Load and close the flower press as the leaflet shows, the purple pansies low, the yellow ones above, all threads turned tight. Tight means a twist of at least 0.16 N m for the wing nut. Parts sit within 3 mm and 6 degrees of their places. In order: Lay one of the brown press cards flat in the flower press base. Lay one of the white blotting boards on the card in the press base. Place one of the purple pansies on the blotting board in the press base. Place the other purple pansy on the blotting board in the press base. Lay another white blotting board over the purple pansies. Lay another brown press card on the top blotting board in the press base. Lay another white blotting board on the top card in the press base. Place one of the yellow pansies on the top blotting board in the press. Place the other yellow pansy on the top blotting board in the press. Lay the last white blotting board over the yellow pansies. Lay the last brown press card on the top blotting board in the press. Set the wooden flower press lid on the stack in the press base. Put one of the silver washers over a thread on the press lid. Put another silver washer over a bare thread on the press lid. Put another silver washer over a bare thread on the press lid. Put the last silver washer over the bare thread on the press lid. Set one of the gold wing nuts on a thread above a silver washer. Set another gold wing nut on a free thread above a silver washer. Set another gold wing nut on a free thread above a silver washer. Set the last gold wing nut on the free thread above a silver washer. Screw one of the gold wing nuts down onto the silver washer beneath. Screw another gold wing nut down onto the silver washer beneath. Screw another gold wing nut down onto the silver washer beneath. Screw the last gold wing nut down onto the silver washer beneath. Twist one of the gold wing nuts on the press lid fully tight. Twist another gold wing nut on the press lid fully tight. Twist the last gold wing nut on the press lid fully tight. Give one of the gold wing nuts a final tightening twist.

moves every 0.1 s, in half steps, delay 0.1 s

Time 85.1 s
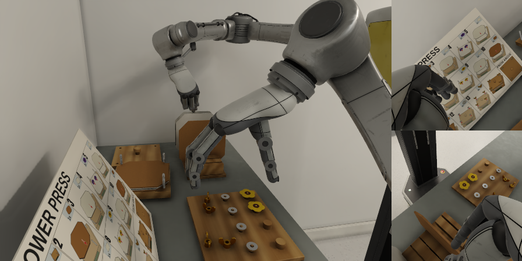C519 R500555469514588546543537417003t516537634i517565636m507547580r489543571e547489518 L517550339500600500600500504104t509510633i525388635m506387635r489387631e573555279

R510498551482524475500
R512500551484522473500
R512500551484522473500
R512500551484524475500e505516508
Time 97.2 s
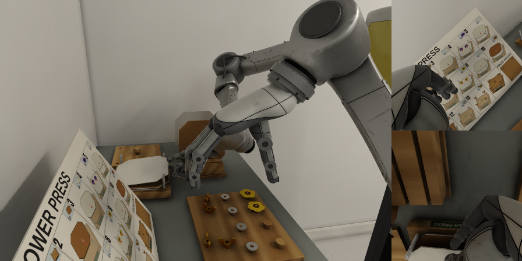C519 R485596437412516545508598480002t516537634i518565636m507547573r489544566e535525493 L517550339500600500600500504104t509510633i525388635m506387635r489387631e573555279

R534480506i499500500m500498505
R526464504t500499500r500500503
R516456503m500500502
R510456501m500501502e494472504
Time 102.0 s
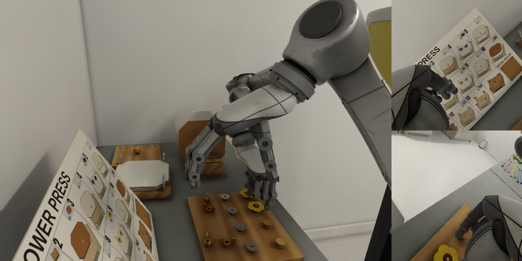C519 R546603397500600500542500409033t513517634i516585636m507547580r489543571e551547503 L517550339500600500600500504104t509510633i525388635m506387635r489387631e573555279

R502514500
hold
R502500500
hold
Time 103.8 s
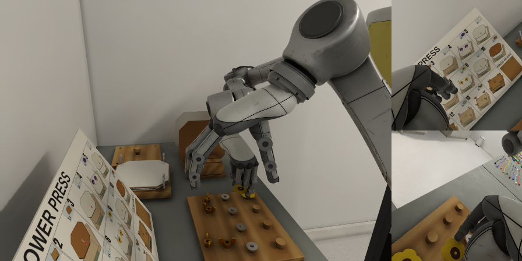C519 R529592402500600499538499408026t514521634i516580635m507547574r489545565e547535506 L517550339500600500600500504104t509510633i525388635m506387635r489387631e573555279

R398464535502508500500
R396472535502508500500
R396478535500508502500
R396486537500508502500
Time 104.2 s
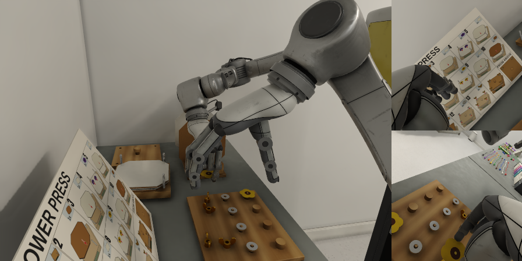C519 R507586410500600500533499406026t514521634i516580635m507547574r489545565e543529506 L517550339500600500600500504104t509510633i525388635m506387635r489387631e573555279

R394490538500508502500
R394496536502508502500t500505499
R394502536502508502500t499505499e471486454
R394512536502508502500t499505499e470490446
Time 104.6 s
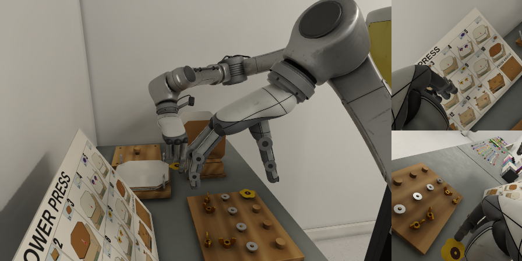C519 R484586417500600500527500404026t514521634i516580635m507547574r489545565e538526499 L517550339500600500600500504104t509510633i525388635m506387635r489387631e573555279

R398520535500508502500t499505499e467498434
R408528533502508502500t499505499
R422530528502506502500t499505499
R443526520502504502500t499505499
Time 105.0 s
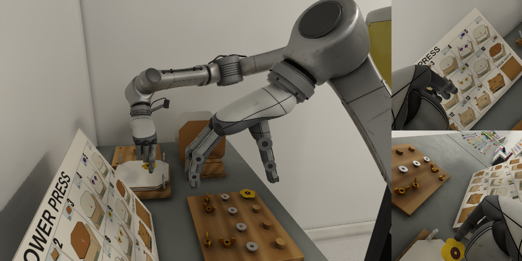C519 R464591424501600499523499403026t514521634i516580635m507547574r489545565e532526485 L517550339500600500600500504104t509510633i525388635m506387635r489387631e573555279

R465516513t499505499
R484506507502502504500t499505499
Rt499505500i501495500
Rt499505500
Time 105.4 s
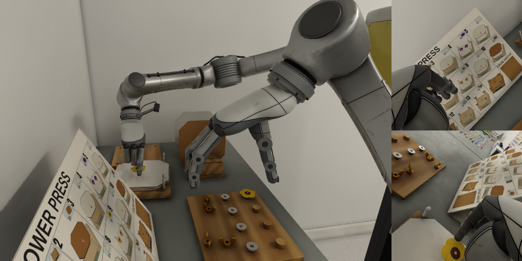C519 R459593426500600500521500402026t514521634i516580636m507547574r489545565e531526479 L517550339500600500600500504104t509510633i525388635m506387635r489387631e573555279

Rt499505499
Rt499505499
Rt499505499
Rt499505499
R504498502t499505499
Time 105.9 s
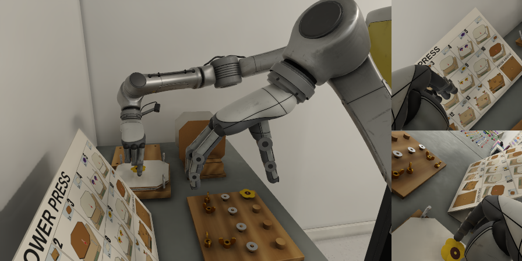C519 R459593426500600500521500402026t514521634i516580636m507547574r489545565e531526479 L517550339500600500600500504104t509510633i525388635m506387635r489387631e573555279

Rt499505499
Rt499505499
R504498500t499505499
Rt499505500
R506504502t499505500i501495499
R508514503t499505499
R508522503t499505499
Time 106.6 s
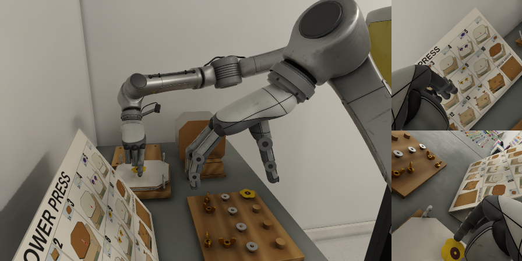C519 R460595426500600500521500402026t514521634i517579636m507547574r489545565e531527480 L517550339500600500600500504104t509510633i525388635m506387635r489387631e573555279

R506522502t499505499
R506516502t499505499
Rt499505499
Rt499505499
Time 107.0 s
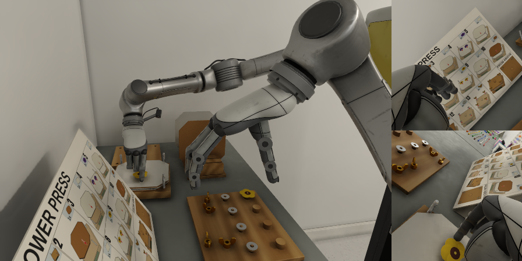C519 R460599427500600500521500402026t514521634i517579636m507547574r489545565e532529479 L517550339500600500600500504104t509510633i525388635m506387635r489387631e573555279

Rt499505499
Rt499505499
R502498500t499505499
R500496500t499505500
Rt499505500
Rt499505499
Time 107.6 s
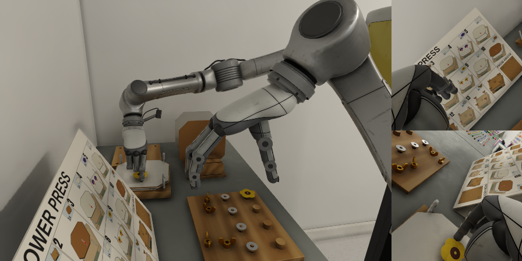C519 R460599427500600500521500402026t514521634i517579636m507547574r489545565e531529478 L517550339500600500600500504104t509510633i525388635m506387635r489387631e573555279

R504498500t499506499
Rt499505499
Rt499505499
Rt500503500i500498500
Rt500501500i500499500
Rt500499500i500501500
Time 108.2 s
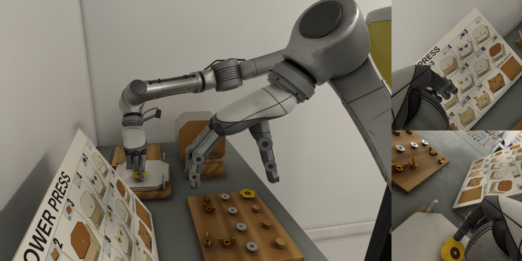C519 R460599426500600500521500402027t514520634i517580636m507547574r489545565e531529478 L517550339500600500600500504104t509510633i525388635m506387635r489387631e573555279

hold
Rt500499500i500501500
Rt500499500i500501500
Rt499496500i500504500
Rt499497500m500500501r500500501
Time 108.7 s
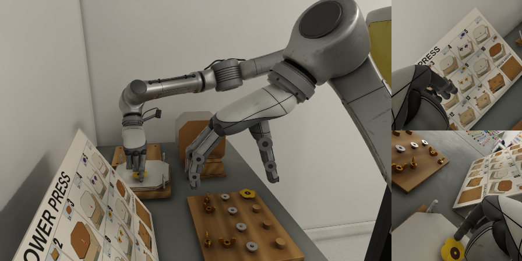C519 R460599426500600500521500402030t513518634i517582636m507547574r489545565e531529478 L517550339500600500600500504104t509510633i525388635m506387635r489387631e573555279

Rm500500504r500499503
Rm500500505r500499504
Rr500499504
R504496500m500500502
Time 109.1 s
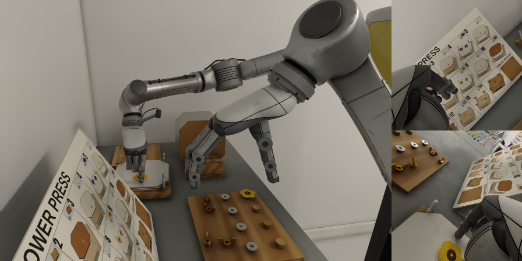C519 R460599426500600500521500402033t513516634i517585636m507547579r489544570e531529478 L517550339500600500600500504104t509510633i525388635m506387635r489387631e573555279

R504490500
R504484502m500500501r500500501
R504474502
R502464502
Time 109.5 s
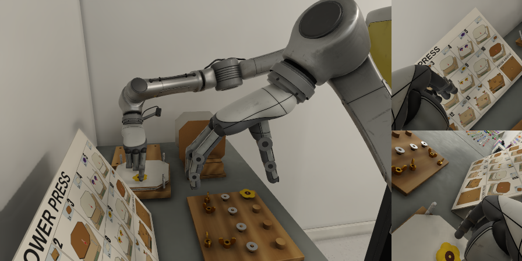C519 R460596426500600500521500402033t513516634i517585636m507547580r489543571e531528480 L517550339500600500600500504104t509510633i525388635m506387635r489387631e573555279

R512454499e495476516
R530448496500496500500
R556450492500494500500
R583462488498492498500
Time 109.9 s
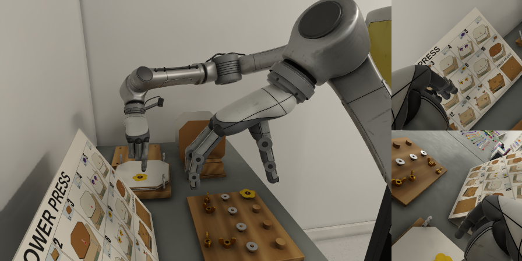C519 R465586425499600501523501403033t513516634i517585636m507547580r489543571e533523489 L517550339500600500600500504104t509510633i525388635m506387635r489387631e573555279

R603476485498492498500
R609488484500492498500
R611494482500492498500e530504554
R611498482498492498500e529502548
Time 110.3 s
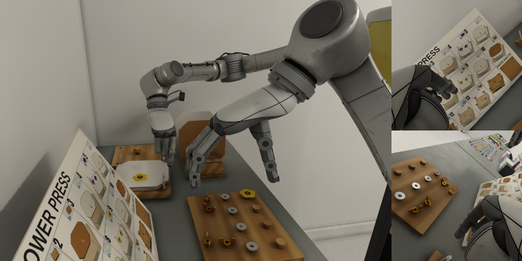C519 R487583422499600501529501404033t513516634i517585636m507547580r489543571e540524504 L517550339500600500600500504104t509510633i525388635m506387635r489387631e573555279

R613500482498492498500
R613502482498492498500
R611508482500492498500
R609512480500492498500
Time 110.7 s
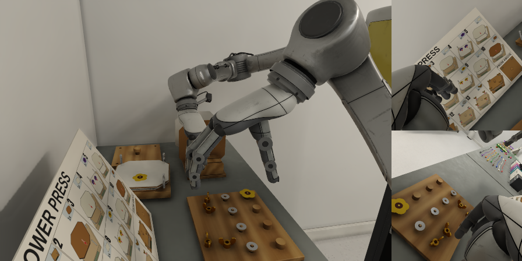C519 R510584418499600500534501406033t513516634i517585636m507547580r489543571e547526512 L517550339500600500600500504104t509510633i525388635m506387635r489387631e574555279

R609516480500492498500
R607524482498492498500
R599532485500492498500e519526511
R585536486500492498500
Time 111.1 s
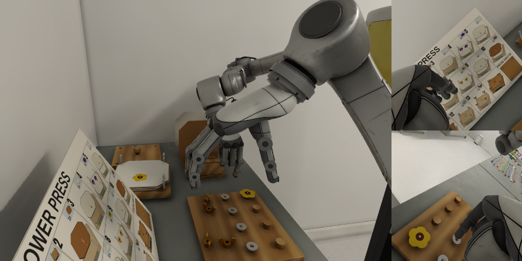C519 R532589414500600500539500408033t513516634i517585636m507547580r489543571e552530516 L517550339500600500600500504104t509510633i525388635m506387635r489387631e573555279

R567534489
R546524493498496500500
R528512496
hold
